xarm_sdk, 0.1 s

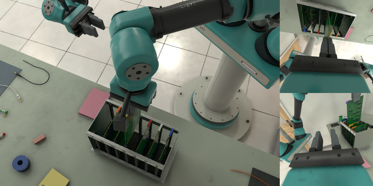R 671 -200 284, -29 95 13, 95 30 -7, 26. L 763 118 323, 6 3 -100, 46 -89 0, 1. Camera 938 375 922, -31 -40 -86, -79 61 0
right.set_servo_cartesian([671.3, -200.0, 284.1, -29.3, -81.3, -43.2])
right.set_gripper_position(232)
left.set_servo_cartesian([763.0, 118.4, 323.5, 179.8, -4.0, 27.3])
left.set_gripper_position(6)

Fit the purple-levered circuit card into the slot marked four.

right.set_servo_cartesian([671.2, -200.1, 284.1, -29.3, -81.3, -43.2])
left.set_servo_cartesian([761.7, 117.5, 320.1, 179.8, -3.8, 27.3])
left.set_gripper_position(0)
